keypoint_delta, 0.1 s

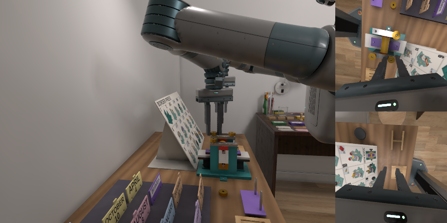R 260 186 1048, 0 100 -1, 95 0 -31, 32. L 170 225 791, 0 100 0, -99 0 -12, 33. Camera 363, -1 17 98, 100 3 0

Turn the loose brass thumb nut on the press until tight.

R500500500 L500498500493499499507500500
